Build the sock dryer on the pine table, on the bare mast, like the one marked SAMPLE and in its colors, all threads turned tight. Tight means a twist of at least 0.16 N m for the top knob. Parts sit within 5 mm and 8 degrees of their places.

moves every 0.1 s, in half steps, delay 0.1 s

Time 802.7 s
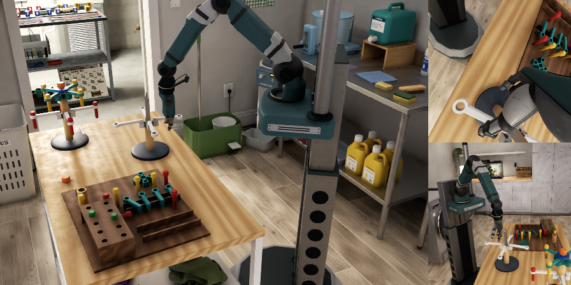C528 R453704694490578562495562422051t516502624i515594625m506544574e510575670

R524512411486576527500t500514500i500487500
R520510412482574527500t500513500i500488500
R518510412476572528500t500501500i500496500
R516510410472572527500t500499500i500499500m500500499
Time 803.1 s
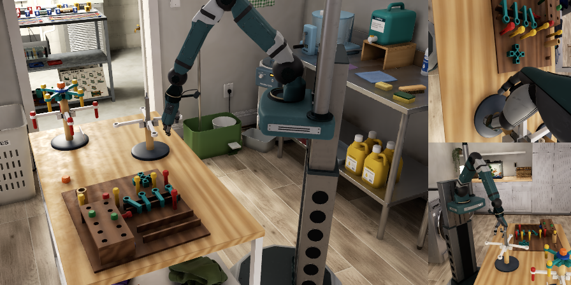C528 R458707675506584555444548433028t515518624i515578625m507544574e513572663

R512510411468570526500t500501500i500495500m499500500
R508510414461570525500i500495500
R505512416459568525500t500504500i500495500m500500501
R498512415455564524500t500502500i500498500m501500500
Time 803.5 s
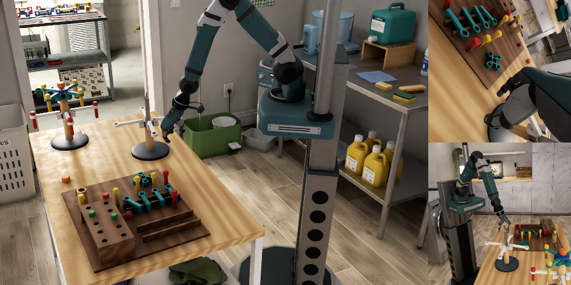C528 R461709657511595528410521463026t515518624i515574625m506544574e513571656

R494512416451562522500m500500499
R488512417446560519500t500501500i500498500m500500499
R485514419444556517500
R485518421443552513500t500502500m500500501
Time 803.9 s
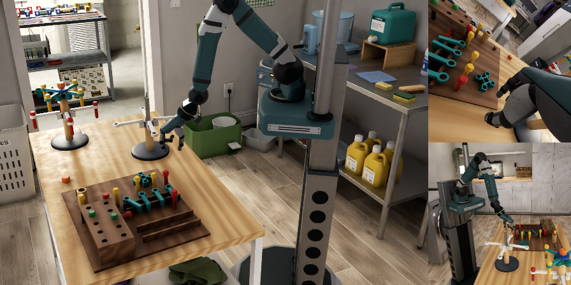C528 R458712639500599489400500502023t516520624i515572625m506544573e509576649

R486522427443546511500i500501500
R490526441453536510500
R493528459466524505500
R496520478482512503500
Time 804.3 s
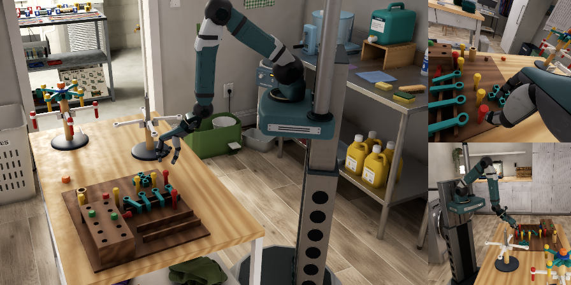C528 R455717624485589457405499532022t516521625i516572625m506544574e502585643

hold
hold
R500500500500500500500
R500502500
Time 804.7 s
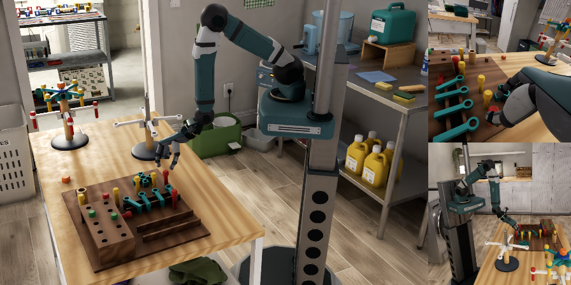C528 R455718622483587453406500535022t516521625i516573625m506544574e501587642

R500516500
R502528502
R500532502
R500528500
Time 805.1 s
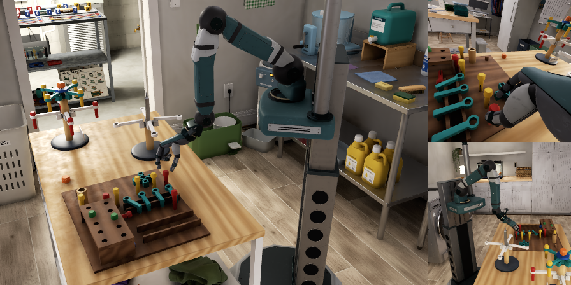C528 R455722622483587453406500535022t516521625i516573625m506544574e498591641

R500518500
hold
hold
Rt500505500i500495500
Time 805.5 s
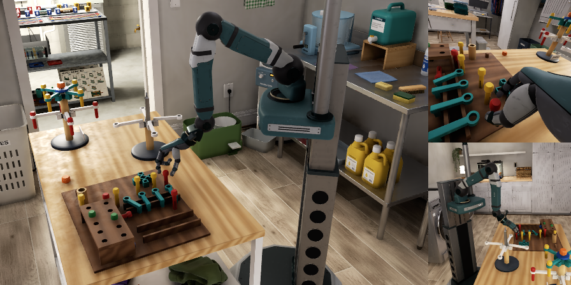C528 R455725622483587453406500535022t516521625i516573625m506544574e496593641

hold
Rt499505500i499495500
Rt499505500i499495500
Rt500505500i500495500
